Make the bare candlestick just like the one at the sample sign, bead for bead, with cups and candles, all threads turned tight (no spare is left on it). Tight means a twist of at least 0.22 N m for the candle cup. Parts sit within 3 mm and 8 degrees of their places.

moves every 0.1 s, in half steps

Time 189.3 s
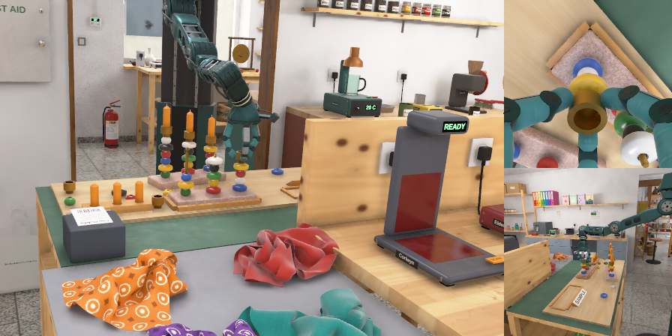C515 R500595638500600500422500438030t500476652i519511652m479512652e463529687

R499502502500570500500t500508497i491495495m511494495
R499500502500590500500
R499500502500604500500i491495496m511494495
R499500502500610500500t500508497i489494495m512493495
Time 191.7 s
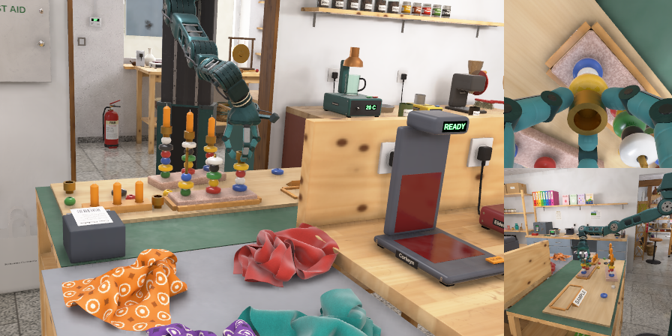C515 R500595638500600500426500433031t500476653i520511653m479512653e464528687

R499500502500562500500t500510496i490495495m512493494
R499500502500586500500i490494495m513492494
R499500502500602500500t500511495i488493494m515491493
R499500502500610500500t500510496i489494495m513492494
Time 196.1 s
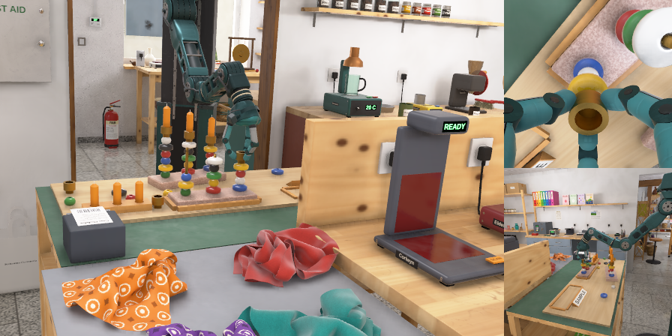C515 R500595638500600500437500578026t500479651i519511652m481511652e461558708

R499498502501504498500t500514494i481489490m520489489
R499498502501506498500t500502499i496498499m504498499
Rt500499500i501500500m499500500
R499498502t500499500i501501500m499501500
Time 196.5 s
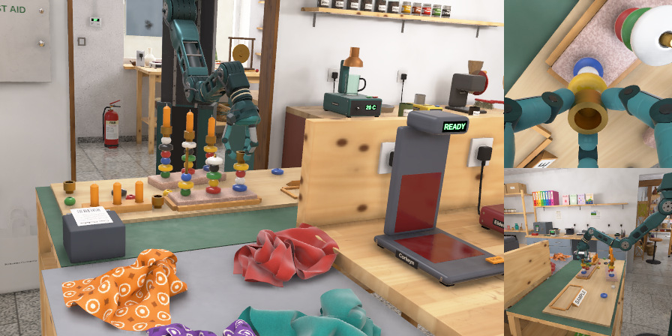C515 R500595638501600500438500579030t500477652i520512653m480512653e461558708

Rt500499499i501501499m499501499
Rt500499499i502501499m498501499
Rt500498500i503501500m498501500
Rt500498500i502501500m498501500
Rm498501500
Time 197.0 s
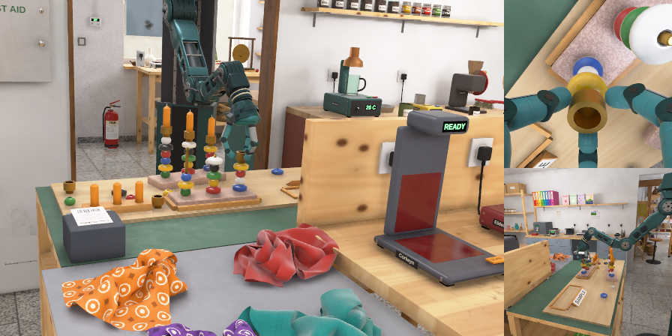C515 R499595638501600500439500579035t500474652i523513652m478513652e461558708

Rt500499500i501501500m498501500
Rt500499501
R501502498t500498501
hold
Ri501500500
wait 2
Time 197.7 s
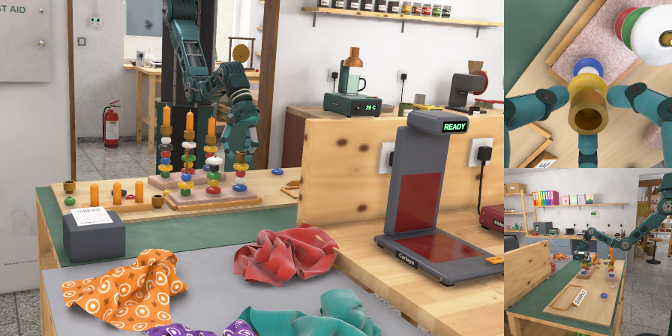C515 R500595638500600500439500579040t500472652i524514652m476514652e461558708

R497466500t500498500i502501500m498501500
R490436500
R460430496499502502500
R425448494500506500500
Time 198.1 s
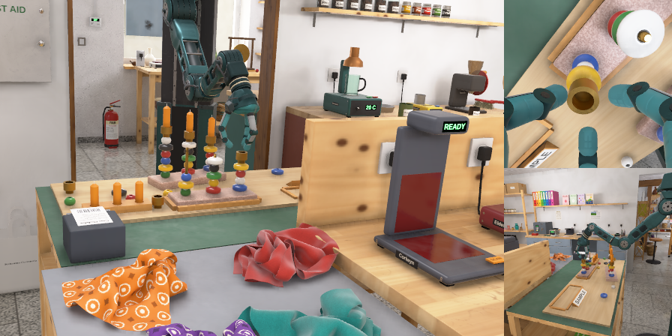C515 R496585637500600500439500579043t500470652i526515652m474515652e461556706

R403476494500508500500
R393502494502510501500
R390520494502512501500
R393528494502512501500
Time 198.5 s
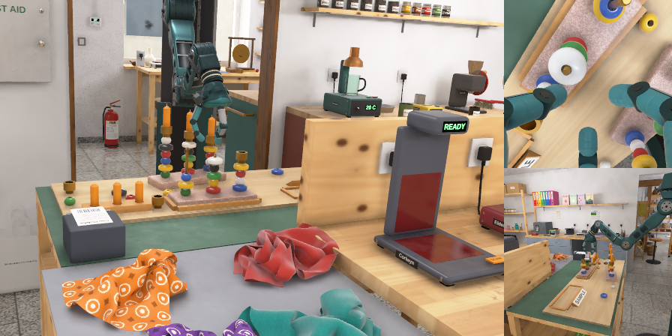C515 R475584636500600500445500584044t500470652i526515652m474515652e450560706

R394530492502512501500
R394528492500512500500
R393530494500512500500
R393530494500512500500
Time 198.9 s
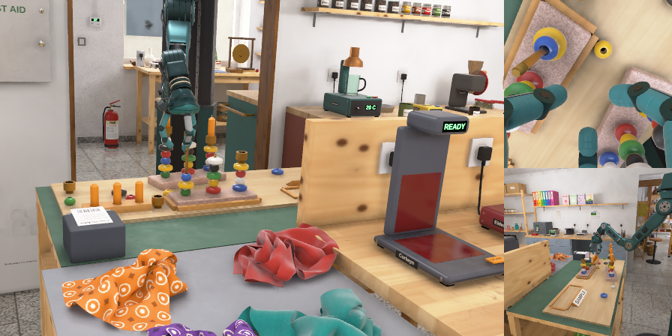C515 R455589635500600500452500588044t500470652i526515652m474515652e439563708

R393530494500512500500
R395528493500510500500
R394528492499510502500
R394528492500510503500
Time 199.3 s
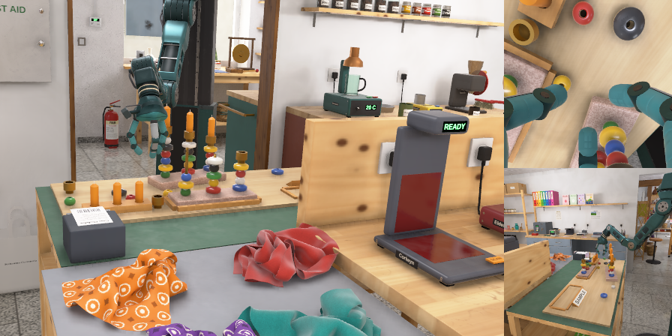C515 R433595633501600500459500591044t500470652i526515652m474515652e430564710

R393530494500512500500
R394528492500512500500
R393530494499510502500
R395528493499510502500
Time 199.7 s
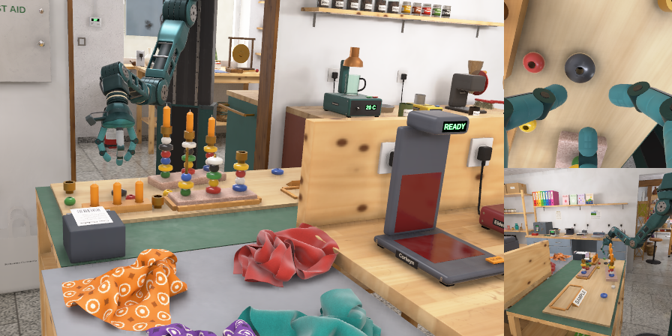C515 R407602632500600500467500594044t500470652i526515652m474515652e420562709

R395528493499510502500
R395528493500510500500
R395532493500510500500
R403534494499510502500
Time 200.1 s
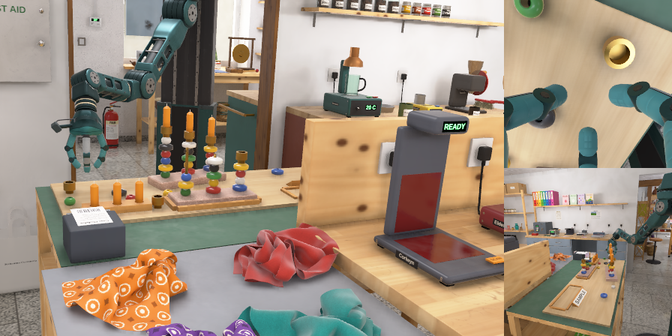C515 R385609630501600501474500597044t500470652i526515652m474515652e409556706

R430536495499508502500
R460536499
R483524499499502502500
hold
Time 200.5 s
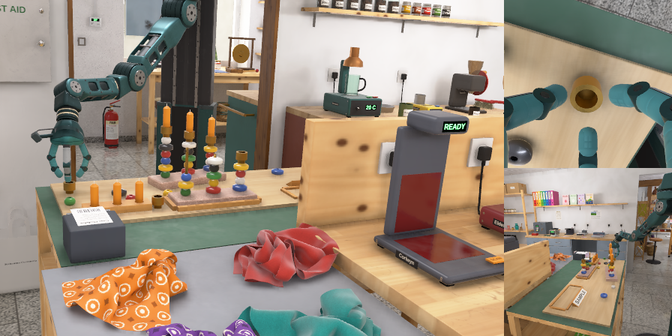C515 R375616630501600501478500598044t500470652i526515652m474515652e403550704

hold
hold
R503516500
R501530498
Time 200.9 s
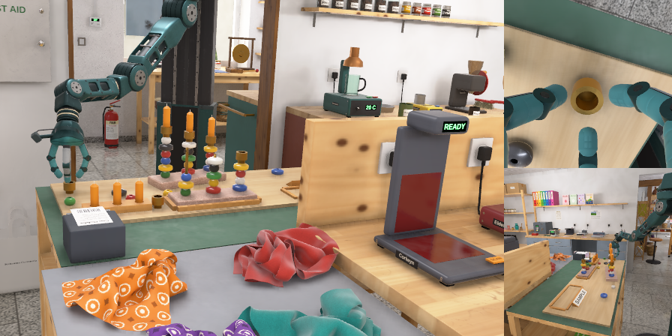C515 R375616630500600500478500598044t500470652i526515652m474515652e403550704

R501534498
R501526498t500503500i498499500m502499500
R500518500t500505500i496498500m504498500
R500508500
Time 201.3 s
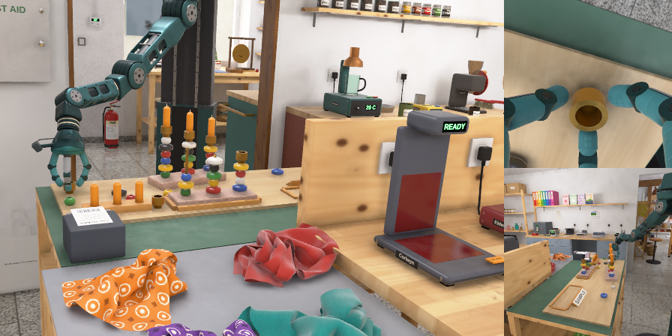C515 R375623629500600500478500598040t500473652i525514652m476514652e402548702

R500504500t500505500i496498500m504498500
R500502500t500505500i496498500m504498500
Rt500505500i496498500
Rt500499500i496498500m499500500
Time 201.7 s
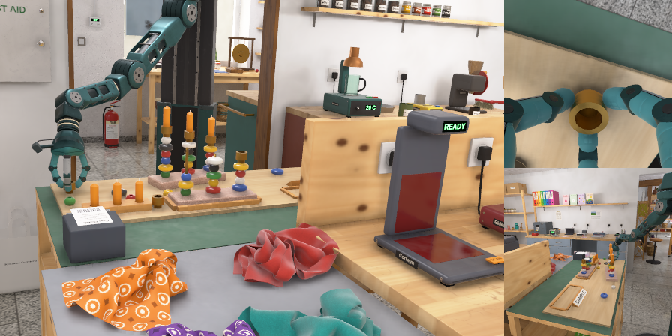C515 R375623629500600500478500598031t500478653i521512652m479512653e402548702

Rt500503499i497498499m503498499
Rt500508497i491495496m510494496
Rt500511496i490494495m513492495
Rt500509496i490494495
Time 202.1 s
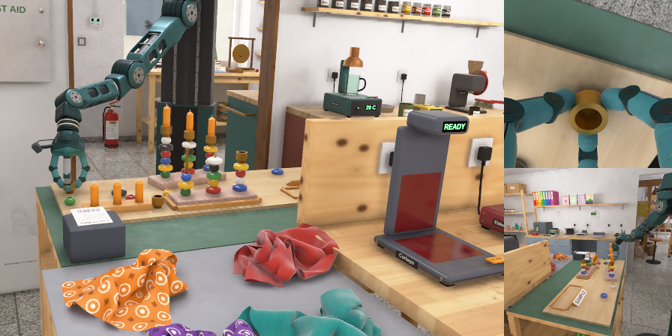C515 R375623629500600500478500598028t500479652i519511652m480512652e402548702

Rm511493495
R500496500
R500486500
R503460500500498500500
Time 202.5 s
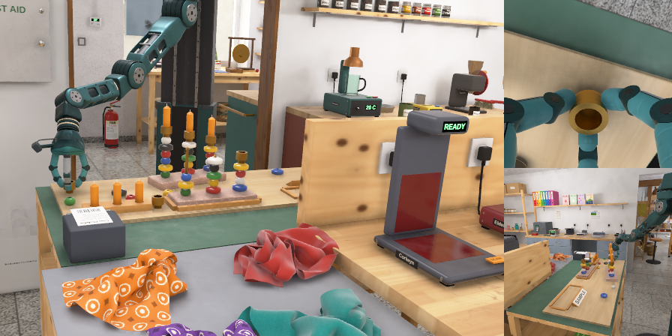C515 R375622629500600500478500598028t500479652i519511652m480512652e403549703

R510434500500494500500
R528416500500490500500t500509496i489494495m512493494
R546412501500486500500t500511496i488493494m514492493
R567418500500480500500t500512495i486492493m515491492
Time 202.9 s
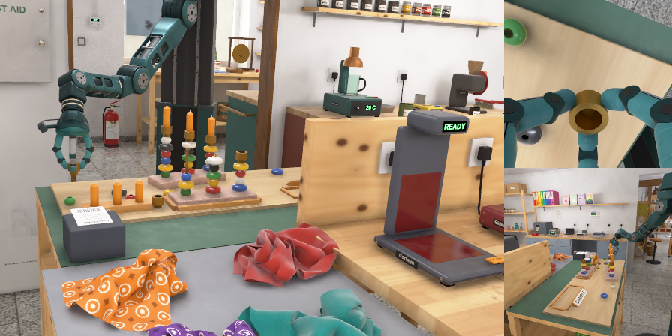C515 R380606629500600499472501596028t500479652i519511652m480512652e406553705

R582432499503476500500i485492493m516490492
R597448498503474500500i485492492
R602458497501472498500m515491492
R605468500501470498500
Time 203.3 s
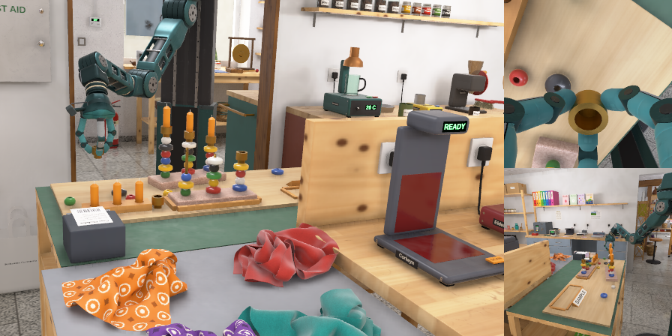C515 R399594629500600500455500589028t500479652i519511652m480512652e414556704

R607474501501470498500
R608480499501470498500
R607480498500470500500
R607480498500470500500
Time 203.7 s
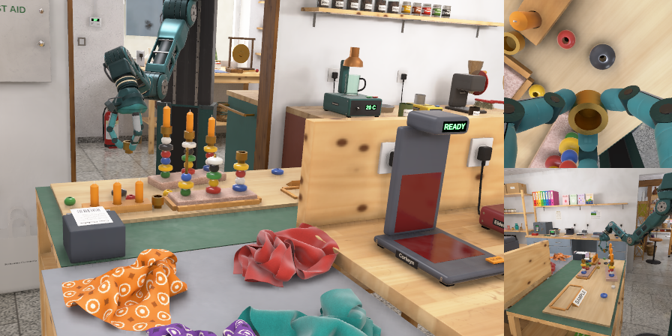C515 R421590629500600500436500577028t500479652i519511652m480512652e423557703

R608480499501470498500
R608480499501470498500
R607480498500470500500
R607482498500470500500
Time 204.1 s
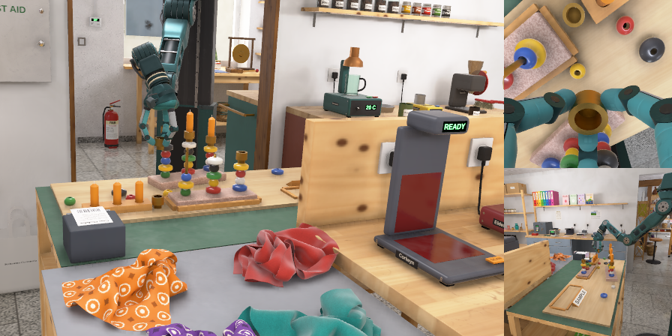C515 R441586629500600500423500563027t500479652i519511652m480512652e433555700

R607482498501470498500t500508497i491495496m510493495
R607480498501470498500m510493495
R607482501498472499500m511493495
R602486500498472499500t500509496m511493495
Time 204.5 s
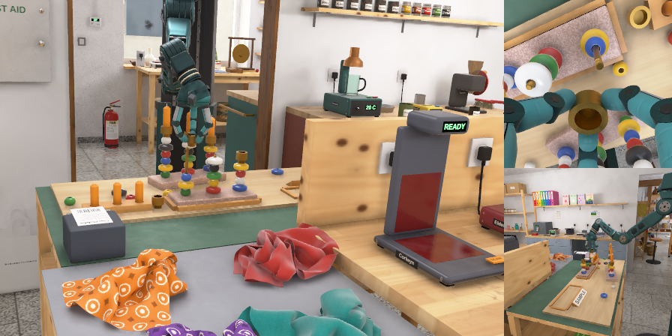C515 R466582629499600500410499543028t500479652i519511652m480512652e443551696

R592494500500474500500
R562508499501482498500i489494495m511492494
R531522499500490497500t500510496m512492494
R507518501i488493494m513491493
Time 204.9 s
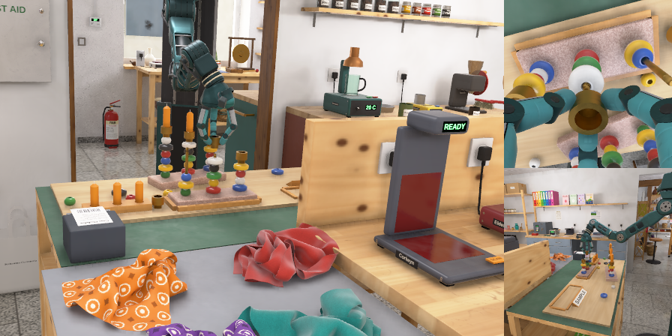C515 R480583628500600500405500530028t500479652i519511652m480512652e450547694

Rm513491493
R499500502m513491493
Rt500511495m513491493
Rm513491493
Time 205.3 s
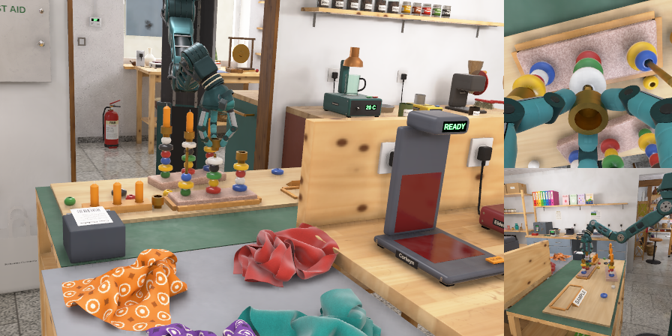C515 R480584629500600500405500530028t500479652i519511652m480511652e450548695

Rm513491494
R498502499m513491494
R498506499m513491494
R500510500m513491493
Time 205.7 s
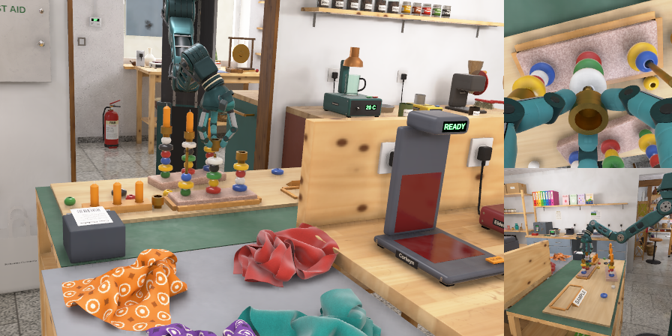C515 R480585628500600500405500530028t500479652i519511652m480512652e450548695

R500512500t500508497i490495496m510492495
R501512498m510492495
R501510498m510492495
R500510500m510492495
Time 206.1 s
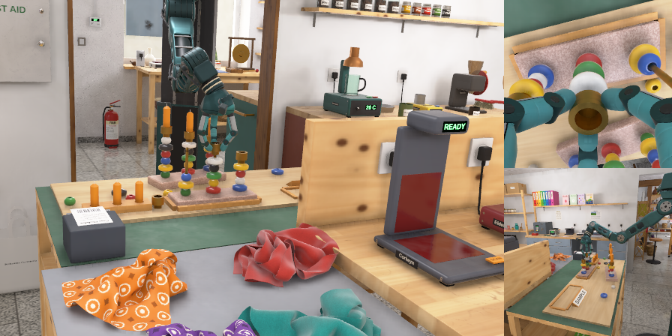C515 R481587628500600500405500530028t500479652i519511652m480512652e450548695

R499512502m510492495
R500510500m510492495
R500500500t500510496i489494495m512491494
Rt500511495i487493494m513490493
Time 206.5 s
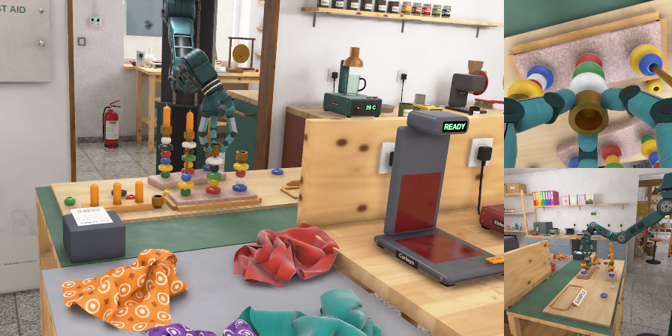C515 R481588628501600500405501530028t500479652i519511652m480511652e450549696

Rm513491493
Rm513490493
Rm514490493
Rm513490493
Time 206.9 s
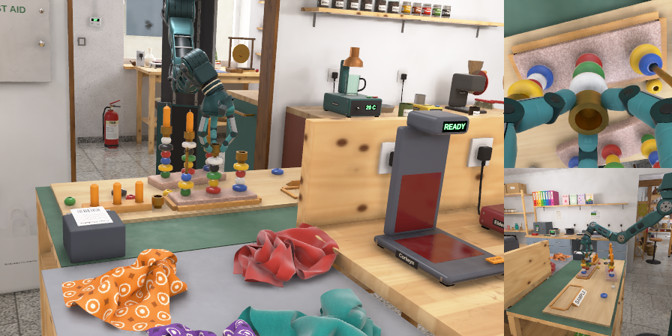C515 R481588628500600500405500530028t500479652i519511652m480512652e450549696

Rm513490493
R500500500500514500500m513491494
R500500500500534500500t500510496i488493494m512491494
R500500500499560502500m512491494
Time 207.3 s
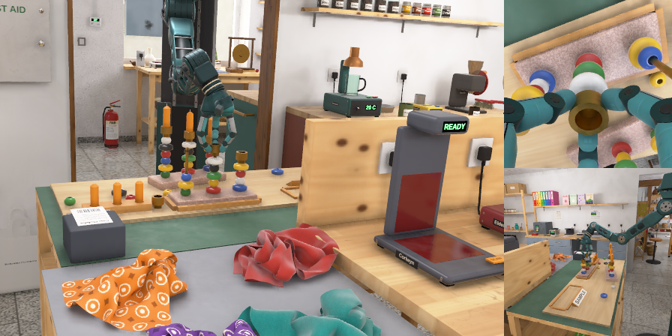C515 R481588628500600500411500545028t500479652i519511652m480512652e450550697

R500500500500584503500t500509496i489494495m511492494
R500500500500586500500t500504498i495497498m505496498
R500500500500570500500t500501500i500500501m500500501
R500500500500544500500t500499500i501500500m499500500
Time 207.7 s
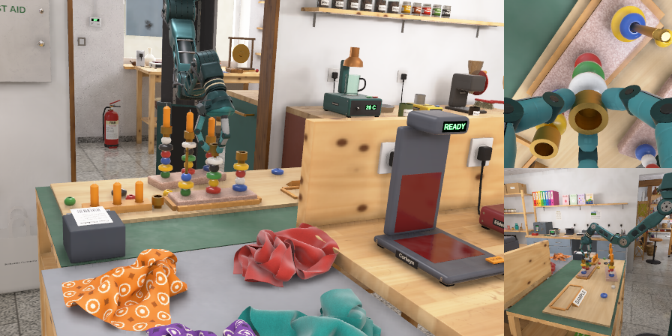C515 R480588628500600500447500585030t500478652i520512653m479512653e453555702

Rt500499500i501501500m499501500
R500502500500490500500t500498499i501501499m498501499
R500502500500464500500t500497500i502501500
R500500500500434500500t500498500i502501500
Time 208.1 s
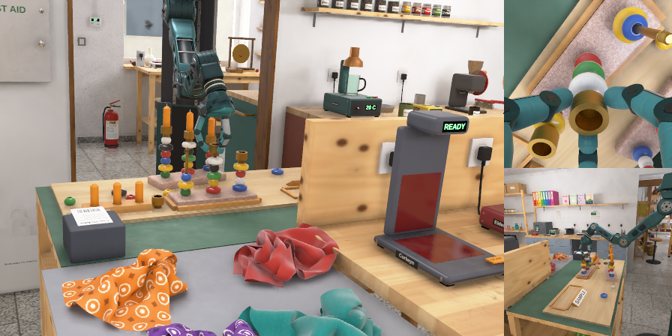C515 R481588628500600501441500581034t500476652i522513652m477513652e453555701

R500498500500406500500t500498500
R498500499500390500500t500498500
R498500499498386499500
R498500499501386498500
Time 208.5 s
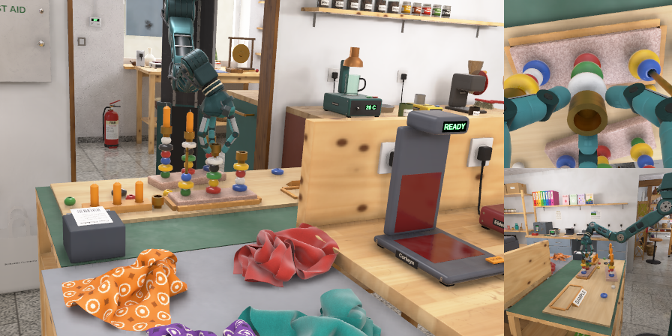C515 R480589628499600500400499510037t500473652i523513652m477513652e450547694

R501498498501386498500m499501500
R501498498501400498500t500504500i496498500m503498500
R500498500500422500500
R499498502500452500500t500504500i496498500
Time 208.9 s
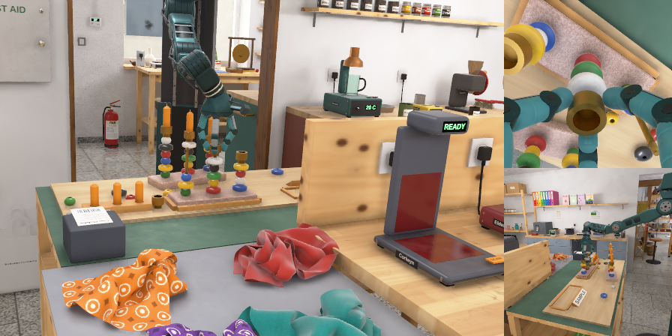C515 R481588628499600500415499447032t500476652i520512652m478512652e452530684

R499498502500480500500t500499500i496498500m503498500
R498500499500510500500i496498500m499500500
R498502499500536500500t500504499i496498498m503498499
R500502500500566500500t500509497i491495495m509495496
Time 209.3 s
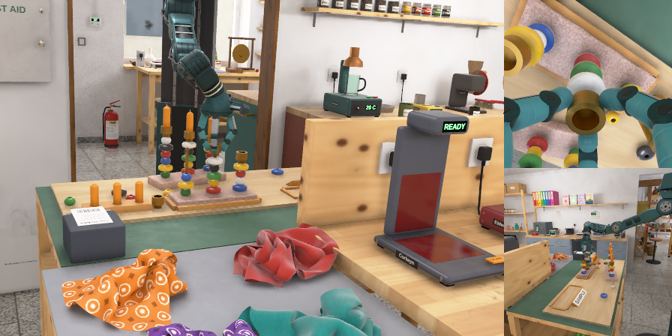C515 R480588628499600500409499458030t500476652i518511652m479512652e452530685

R499500502500594500500t500511496i489493493m513493494
R499500502500610500500t500511496i488493494m513492494
R500500503498614499500
R502500501498614499500
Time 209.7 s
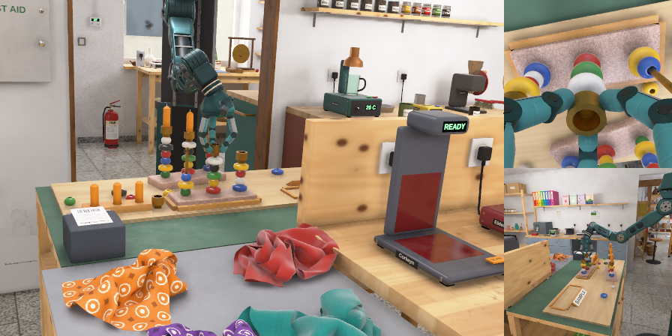C515 R480588628500600500406500535028t500477652i518510652m480512652e450548695

R502500501500614500500t500510496
R502498501500600500500t500505499i494497498m506497498
R503498500500578500500t500499500i499500500m499500500
R503500500499548502500i501500500
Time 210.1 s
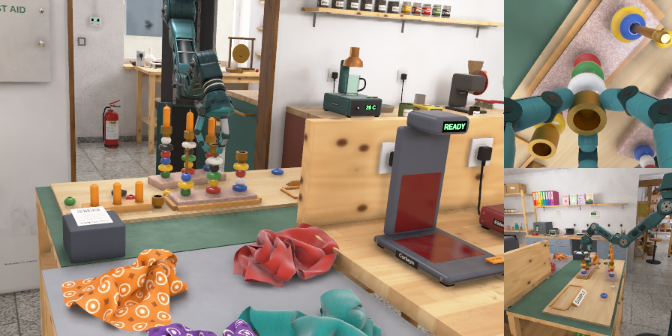C515 R480588628501600500446500584031t500476652i519511652m478512652e453555702

R503500500499522502500t500498500i501501500m499501500
R502500501500492500500t500498500i501501499m499501500
R500500500500464500500t500498500
R500500500502432501500i500500499
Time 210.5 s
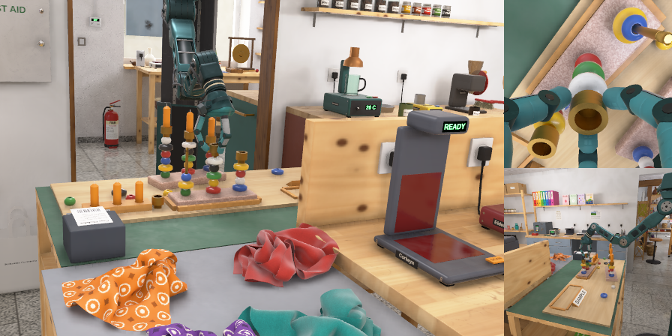C515 R480588628500600500436500577034t500474652i521512652m477513652e453555702

R500500500502406501500
R498500499500390500500
R498500499498386499500
R500500497501386498500i502501500
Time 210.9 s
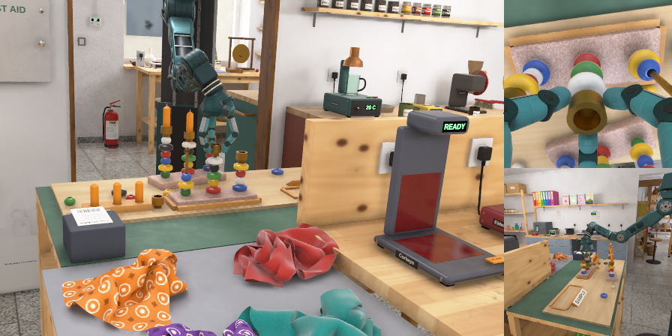C515 R480589628499600500400499510035t500474652i521512652m477513652e450547695

R501500498501386498500i501501501
R501498498500400500500t500505500i497498501m504498500
R500500500500422500500
R500500500500452500500t500502500i496497500m504498500
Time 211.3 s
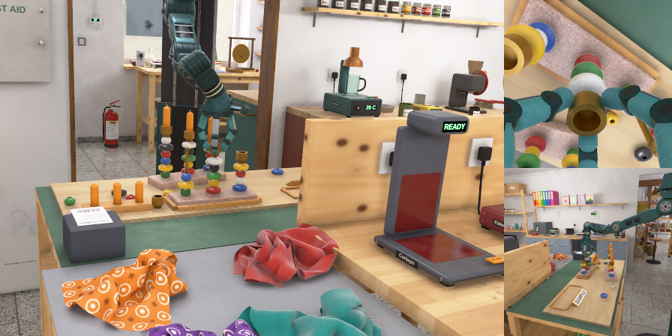C515 R481589628499600500415500447031t500476653i520511653m479512653e452530684

R499498502501480498500t500499500i495497500m500500499
R497500500500510500500t500504498i496497498m505497498
R498500499500536500500t500509497i491495495m510494496
R500502500500566500500t500510496i490494494m511494495
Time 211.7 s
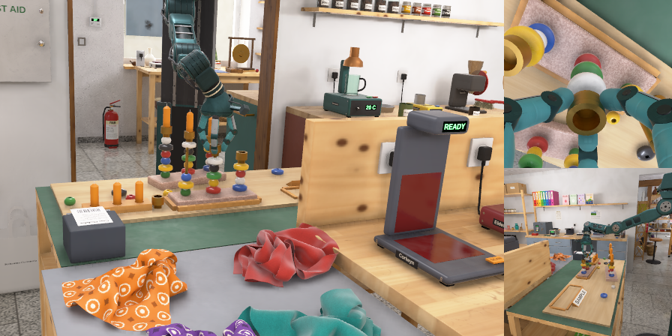C515 R480588628500600500409500458029t500477652i518510652m480512652e452531685

R499500502500594500500t500510496i489494494m511494495
R499500502500610500500i490494495
R500500500500614500500t500510496i489493494m512493495
R500500500500616500500t500511496i487493494m513493494
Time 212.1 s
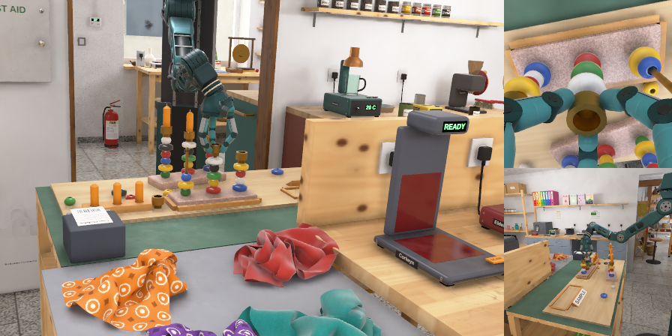C515 R480589628500600501406499535028t500477652i518510652m480512652e450548695

R502500501497616500500
R502498501497600500500t500505498i494496497m507496497
R503498500498578499500t500499500i501500500m500500501
R503500500500548500500t500499500m499501500
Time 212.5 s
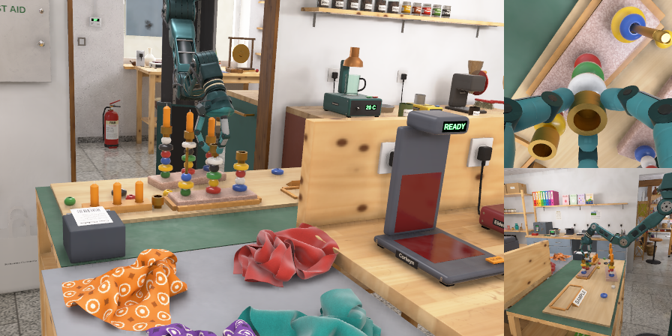C515 R480588628501600500447500585031t500476652i520511653m479512653e453555702

Rt500498500i501501500m499501500
Rt500497500i501501499m499501499
R500500500500500500500i501501499m498501499
hold
hold
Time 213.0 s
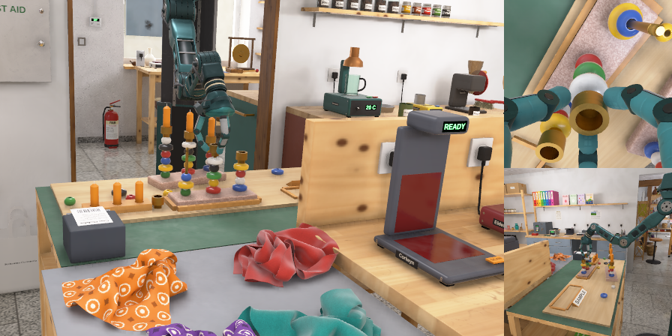C515 R480588628500600500451500587036t500473652i522512652m477514652e454555702

R499500502502486501500m501500500
R499500502502464501500i501500500
R500500500500434500500i502501500
R500500500500406500500m500500501
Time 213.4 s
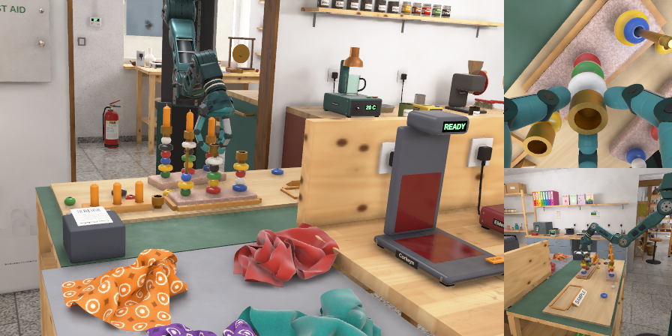C515 R480588629500600500430500572036t500473652i522513652m477513652e452554701

R498500499500390500500t500499500
R498500499501386498500
R498500499501386498500
R501498498501386498500m501499500
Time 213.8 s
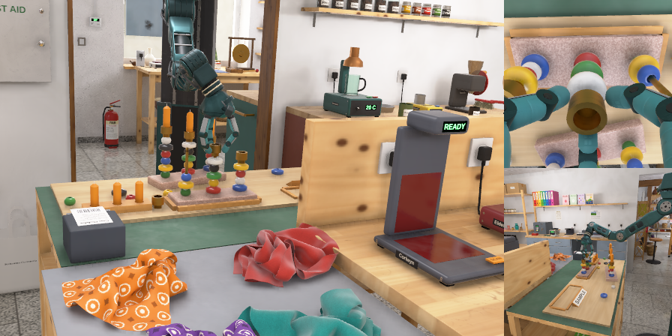C515 R480589629499600500400499499038t500472652i523514652m477514653e450544692

R501498498500400500500t500505500i497498501m505497500
R501498498498422499500
R500500500501452498500t500505500i496498500m505497500
R499498502501480498500t500499500i495497500m501500499
